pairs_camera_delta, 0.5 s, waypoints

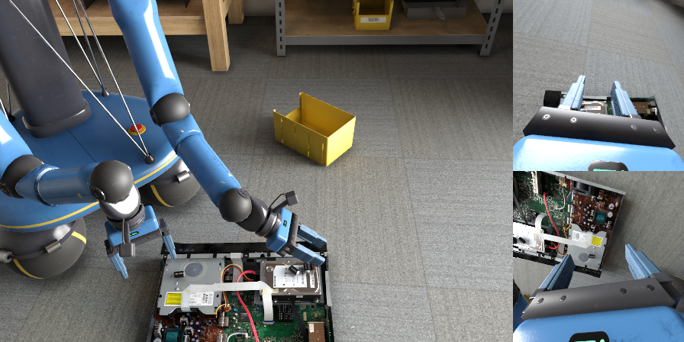R -227 187 980, 14 76 63, -92 34 -21, 94. L 143 185 1086, 85 49 20, -18 62 -77, 48. Camera 1032, -6 -74 -67

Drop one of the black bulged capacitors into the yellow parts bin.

R: position x=+0 y=+0 z=+0 | L: position x=-30 y=+5 z=+35 rotation rx=+3.8 ry=-11.5 rz=+3.7
